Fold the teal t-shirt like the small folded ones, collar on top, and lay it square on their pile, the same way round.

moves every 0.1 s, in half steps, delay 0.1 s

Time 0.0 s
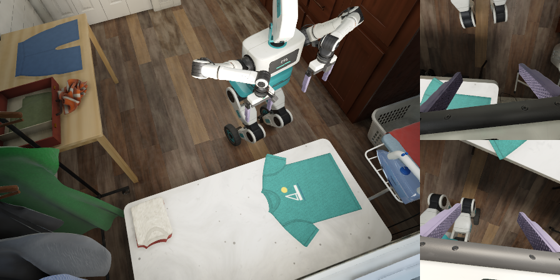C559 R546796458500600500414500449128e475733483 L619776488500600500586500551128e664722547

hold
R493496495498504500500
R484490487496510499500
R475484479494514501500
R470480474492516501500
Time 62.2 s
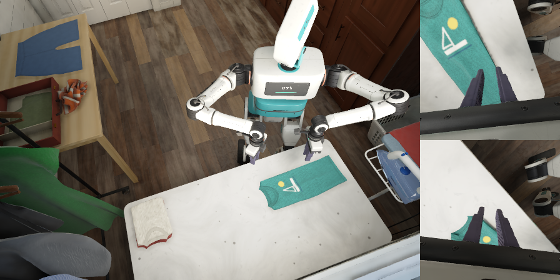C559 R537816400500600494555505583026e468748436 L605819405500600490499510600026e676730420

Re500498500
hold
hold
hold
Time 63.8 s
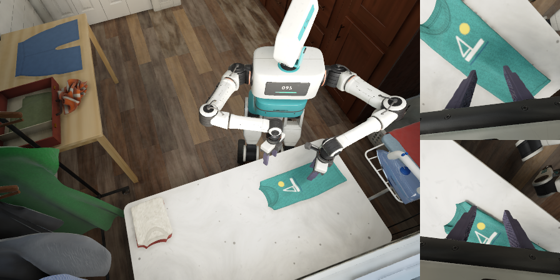C559 R559819403502599490572506569060e484747425 L606820381492600502539502592060e676738417

R553516497499514496500 L503514462505532505500
R552518495497516495500 L502516464505532505500
R552520495497516495500 L502518468505532505500
R550522492497516495500 L503520472507532505500
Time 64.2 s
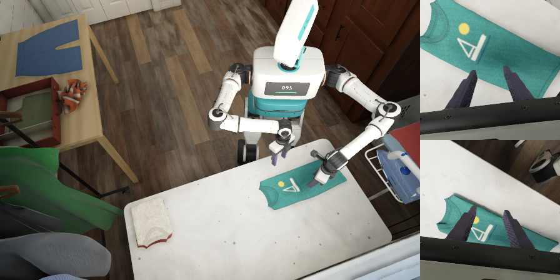C559 R571823402504599488580504560060e494750421 L607823373489599509560500580060e672744414

R548524492497516495500 L502522476505530505500
R546524492497514495500 L501524480505528505500
R544522489497514495500 L501524484505528505500
R541524489499514496500 L500524488505528505500
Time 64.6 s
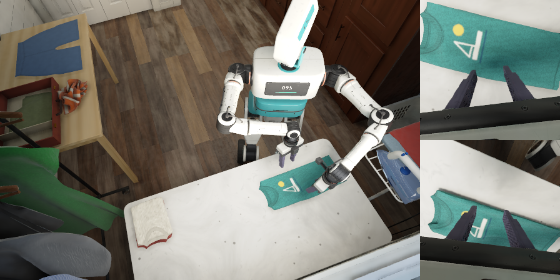C559 R582828400505599485586503550060e504753418 L607828367488598517577498564060e666749410

R538524490499512496500 L501524492506526503500
R536522490496512497500 L501524492504522503500
R532522489496510497500 L501522494504520503500
R528520491498510498500e525504498 L502522498504520503500
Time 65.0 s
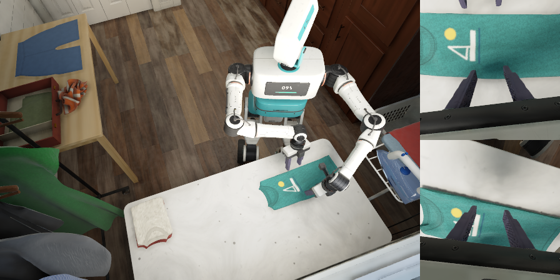C559 R590832399506599484591501542060e512757417 L608832365489597523587499549060e660754408

R524518490498508498500e527504499 L500520500504518503500
R522514492498506498500 L500518500502514502500e486506498
R513508496 L500510500500508502500
hold
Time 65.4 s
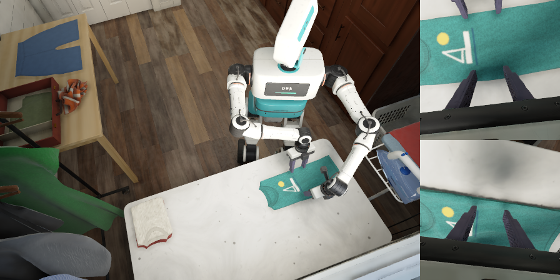C559 R596837396506598482594501535060e518758417 L608837365490596528594500535060e656758407

R500502500
hold
R500500500500502500500
hold
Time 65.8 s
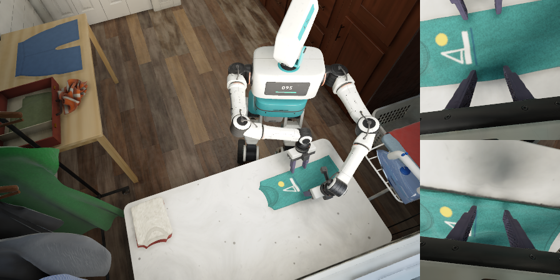C559 R597838396506598482594500535060e519758417 L608838365490596527594500534060e656757407

R500502500 L500502500
R500508500502500500500 L500508500498500500500
R500514500 L500514500496500497500
R500518500504500501500 L500516500496500497500
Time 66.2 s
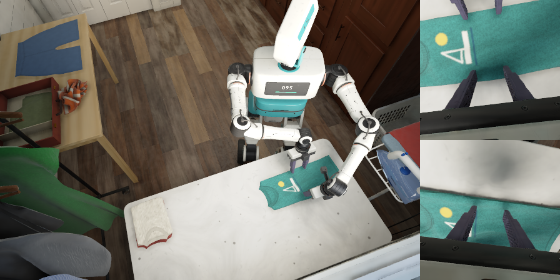C559 R597838396506598482594500534060e519759417 L608838365490596527594500534060e656758407

R498518498504500501500 L498518500496500499500
R498518498504500501500 L498520500494500499500
R500518500504500501500 L500518500
R500516500 L500514500496500497500
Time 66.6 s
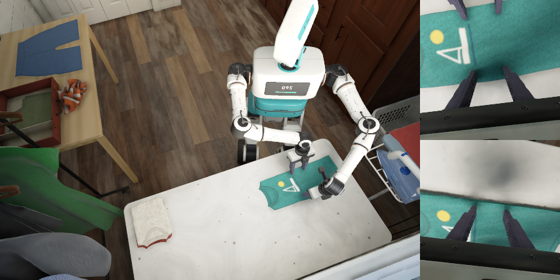C559 R596842396506599485594500534060e520761417 L608842365491597523594500534060e657759408

R500510500502500500500 L500510500
R500504500 L500504500498500500500
hold
hold
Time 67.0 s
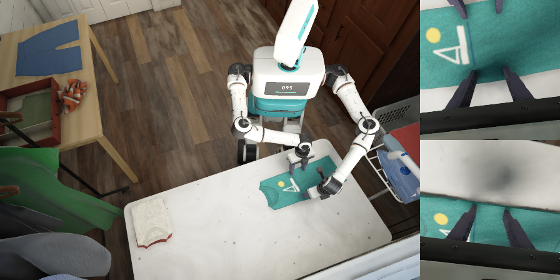C559 R596845396505599487594499534060e520763417 L608845365493597522594500534060e657759408

hold
L500500500
R500504500 L500504500
L500506500
R500504500 L498506502
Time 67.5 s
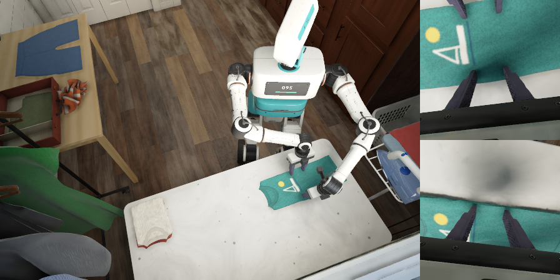C559 R596845396505599487594499534060e520763417 L608845365492597521594500534060e657759408

L498506502
R500504500 L500508502
R500504498 L500508502
R500504498 L500510502
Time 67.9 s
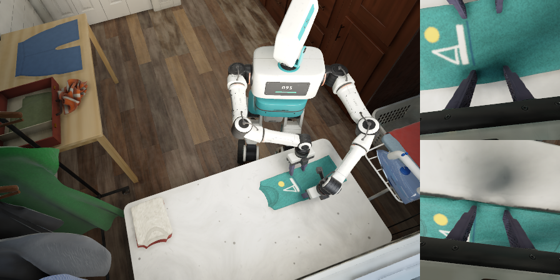C559 R596846396505599487594499534060e520763417 L608846365492597521594500534060e657760408

R500504500
R500504500
R500506500 L500508502
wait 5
R500506500
hold
hold
R500506500500500500490 L500508502502500500490
R500504500500500500490 L500508502502500500490
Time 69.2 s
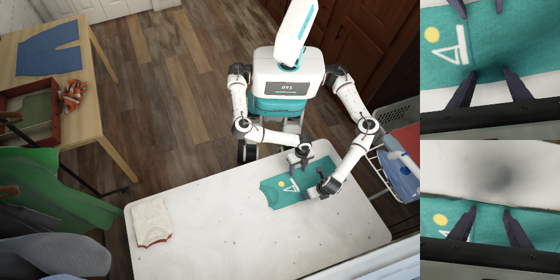C559 R597846395505599487594499534060e521763417 L607846365493598521594500534060e657760408

R500504500500500500490 L500508502500500500490
R500506500
hold
hold
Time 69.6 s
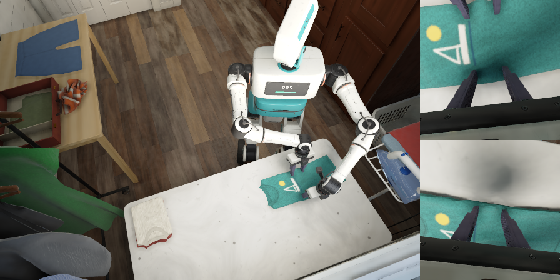C559 R597846395505599486594500534050e521763417 L607846365493598521594500534050e657760408

R500506500502500500491 L500510502502500500491
hold
hold
hold
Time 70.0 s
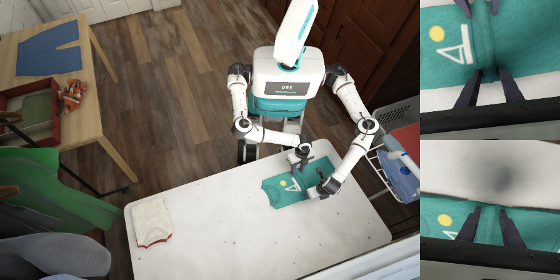C559 R597846395505599487594500534042e521763417 L607846365493597521594500534041e657760408

R500506500500500500490 L500508502500500500490
R500506500500500500490 L500508502500500500490
L502508500
hold
R498506500500500500492 L502508502502500500492
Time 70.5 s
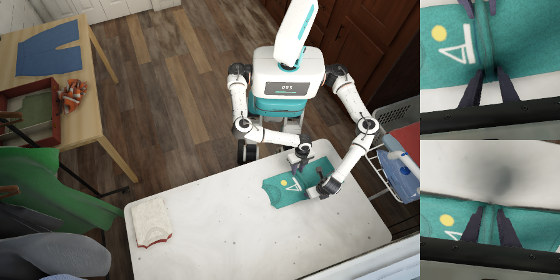C559 R597846395505599487594500534032e521763417 L607846365493598521594500534032e657760408

hold
R500506500500500500490 L500510502500500500490
R500506500500500500490 L500510500500500500490
R500506500500500500492 L502508500500500500492
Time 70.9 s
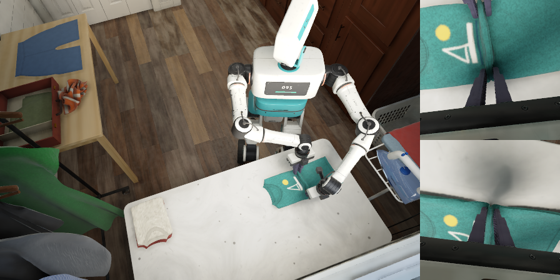C559 R597846396505599487594500534015e521763417 L607846365493597521594500535015e657760408

R498506500500500500492 L502510502502500500493
L500510502502500500495
hold
hold
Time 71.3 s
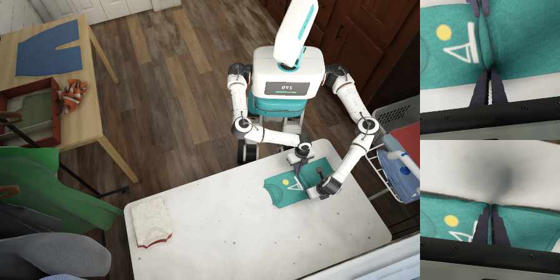C559 R597846396505599486594500534007e521763417 L607846365492597521594500535007e657760408

hold
hold
R500508500 L502508502
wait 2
R498506500
L502510500
hold
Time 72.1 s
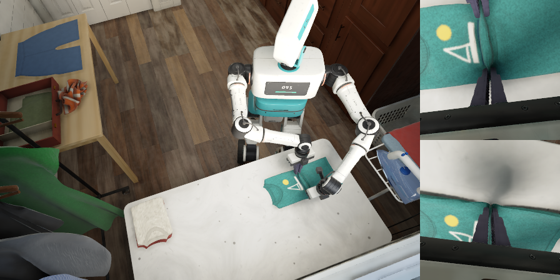C559 R597846396505599486594500534007e521763417 L607846365492597521594500535005e657760408

hold
hold
R500508500
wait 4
R498506500
hold
hold
R500508500
L502508500
hold
hold
L502510502
hold
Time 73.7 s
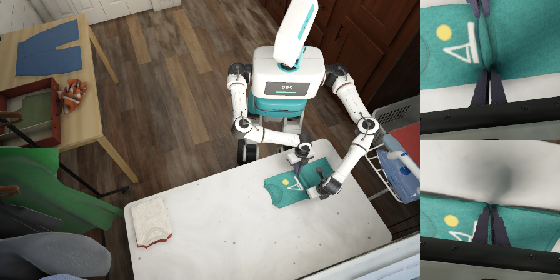C559 R597846396505599486594500534007e521763417 L607846365492597521594500535005e657760408

R498506500
hold
R500508500
L502508500
hold
L500510502
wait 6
R498506500 L502508500
hold
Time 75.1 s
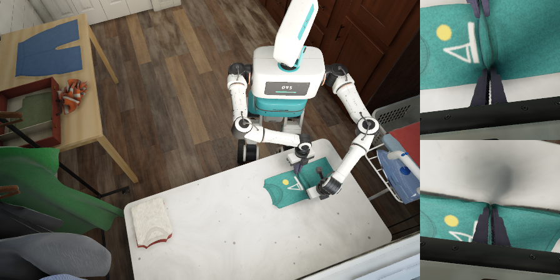C559 R597846396505599486594500534007e521763417 L607846365492597521594500535005e657760408

hold
R500508500 L502510502
hold
hold
hold
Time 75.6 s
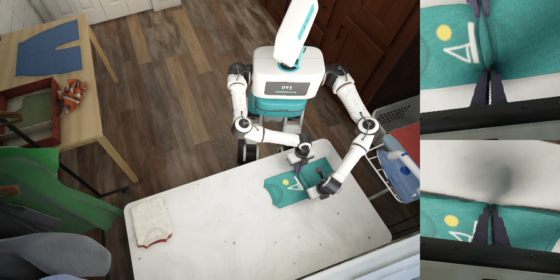C559 R597846395505599486594500534007e521763417 L607846365492597521594500535005e657760408

L502508500
hold
hold
R498506500 L500510502
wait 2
R500500500 L502502500500502500500
R500494500 L502496500
R500486500 L502488500
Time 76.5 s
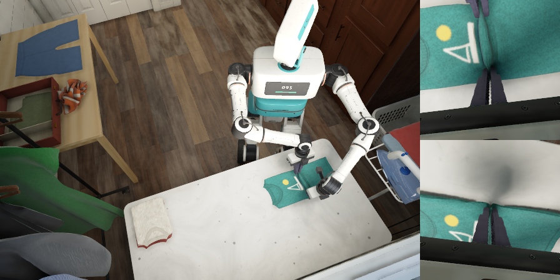C559 R597846396505599486594500534007e521763417 L607846365493597521594500534005e657760408

R498480500 L500480502
R498478498 L500478500
R500476498 L500476500
R500474500 L500474500
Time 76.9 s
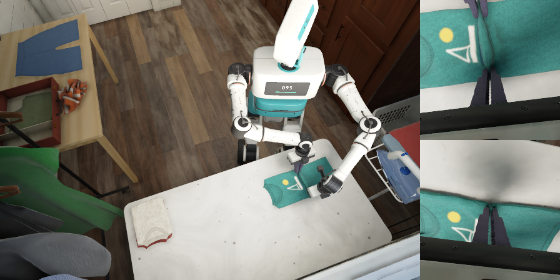C559 R596841395505599486594500534007e520761417 L608842365493597521594500534005e658758408

R500474502502500500500 L500472500
R500472500 L500472500
R500470498 L500472500
R502468500 L500470500
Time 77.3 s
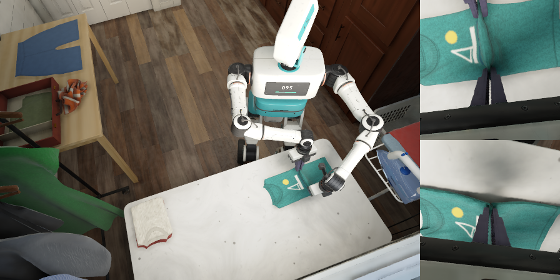C559 R596835395505599487594500534007e520758417 L608836365493597521594500534005e659755408

R500468500 L500468500
R500468500 L500466500
R500468500 L500466500
R500468500500500502500 L500466500
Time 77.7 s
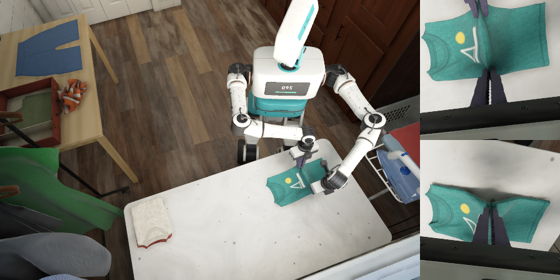C559 R597828395505599487594499534007e519754416 L608828365493597521594500534005e660752408

R500466500 L500468500
R502466500 L500468500
R500468500 L500468500
R500470500 L500468500
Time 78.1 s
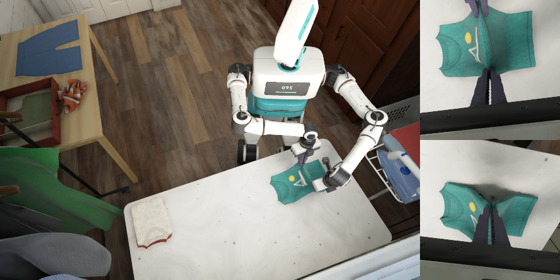C559 R597820395504599487594500534007e520750417 L608821365493597521594500534005e660748409

R500470498 L500470500
R498472500 L500472500
R500472500 L500472500
R500474500 L500472500
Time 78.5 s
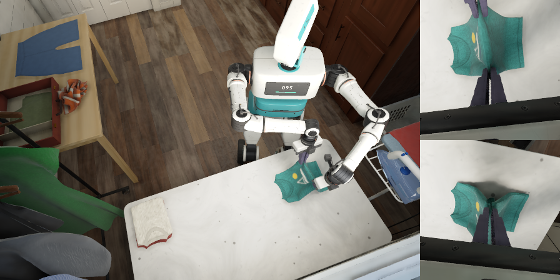C559 R596814395504599487594500534007e519747417 L608814365493597521594500534005e660745409

R500476500 L500476500
R500478500 L502480500
R500480500 L500480500
R500482500 L500482498
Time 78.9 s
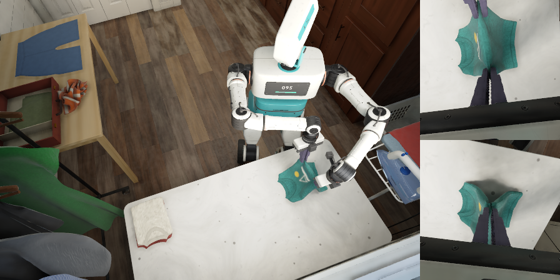C559 R596808395504599487594500534007e519744417 L608809365493597521594500534005e660743409

R500486500 L500484500
R500492500
L500498500
hold
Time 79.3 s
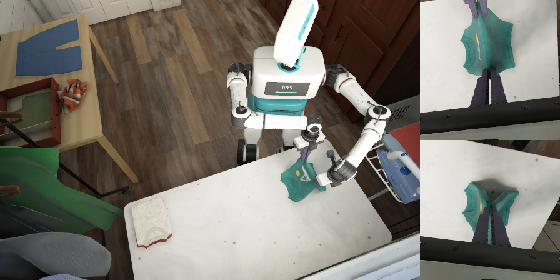C559 R596806395504599487594500534007e520743418 L608806365493597521594500534005e660742409

hold
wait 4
R500498500 L500496500
R500486500e502488500 L500486500e500480502
R500470500e502470500 L500472500e500464502
